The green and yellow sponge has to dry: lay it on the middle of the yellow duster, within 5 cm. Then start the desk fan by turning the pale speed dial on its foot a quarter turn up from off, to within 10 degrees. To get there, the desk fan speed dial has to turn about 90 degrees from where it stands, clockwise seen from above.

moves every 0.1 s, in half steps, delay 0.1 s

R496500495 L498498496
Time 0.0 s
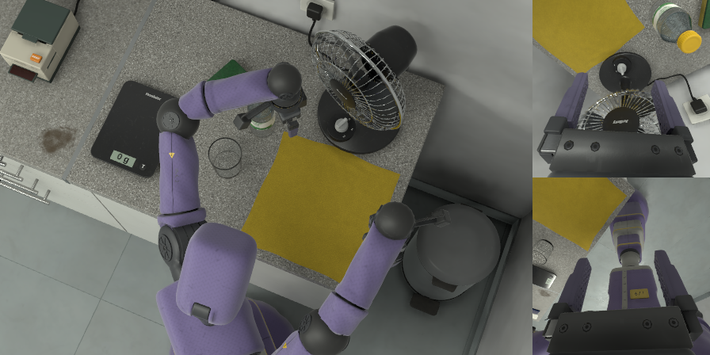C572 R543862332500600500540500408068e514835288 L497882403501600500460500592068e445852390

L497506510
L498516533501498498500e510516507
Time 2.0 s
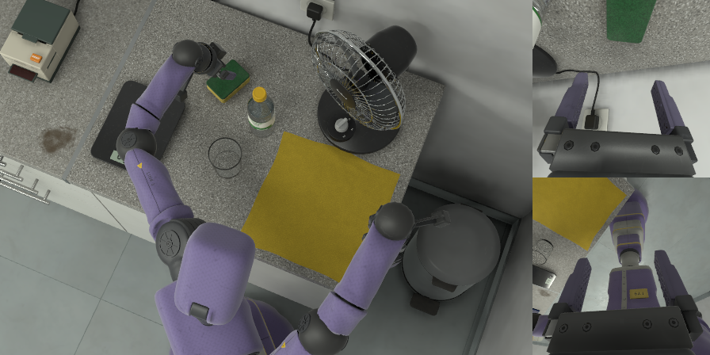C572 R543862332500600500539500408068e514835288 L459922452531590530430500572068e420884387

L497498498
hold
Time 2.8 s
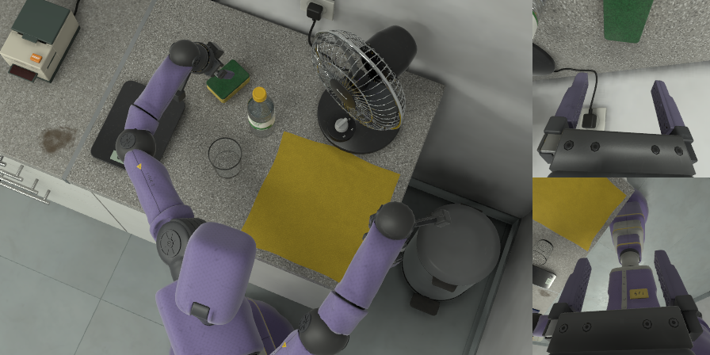C572 R543862332500600500540500408068e514835288 L458922452531590531430500572068e419885387

L499498494501500498500
hold
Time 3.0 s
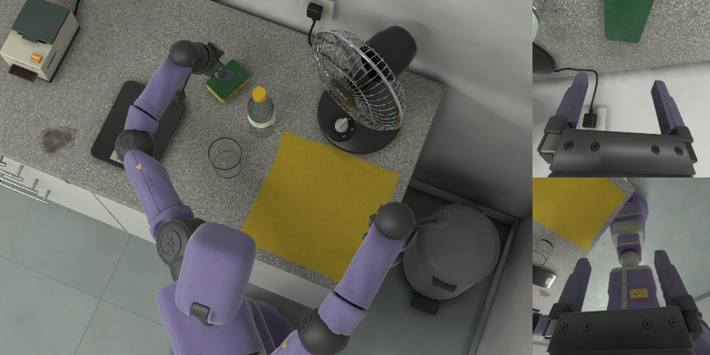C572 R543862332500600500540500408068e514835288 L458922452531590531430500572068e419885386

hold
R496508495e509514504 L498502496
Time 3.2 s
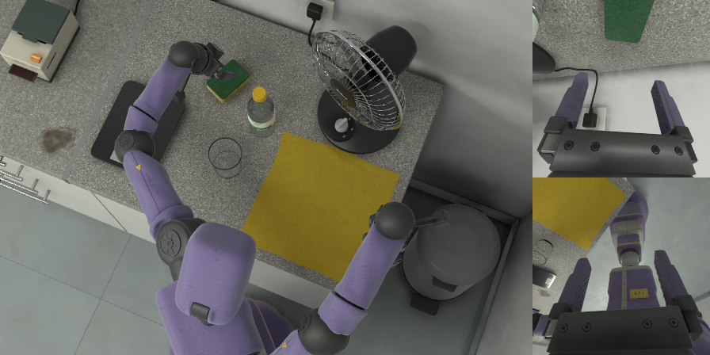C572 R543862332500600500540500408068e514835288 L458922452532590531430500572068e419885386

R496522495e522534501 L498518496e502492504
R499536494e527554500 L501536496e501490506
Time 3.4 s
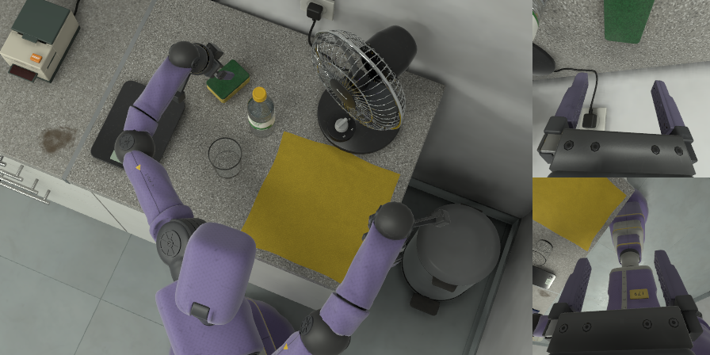C572 R543864333500600499540499408068e515836288 L458923452532589531430500572068e419885386

R499548494e528562498 L502546494499500502500e505504506
R497550493e526562499 L499548494e508514506
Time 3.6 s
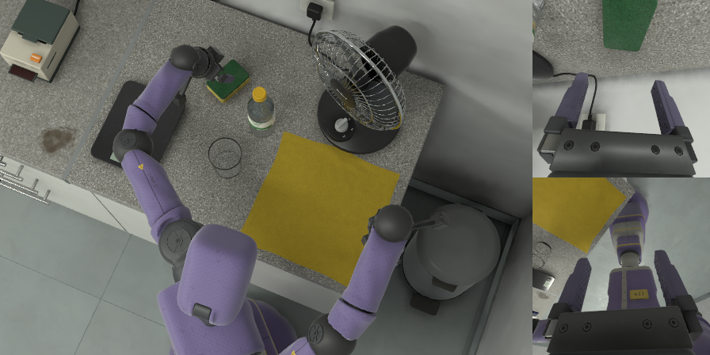C572 R543868333500600500540500408068e518841286 L458928452532590531430500571068e418884386

R496542495e519562504 L498542496e508518503
R495530494e509556514 L496530495e508518503
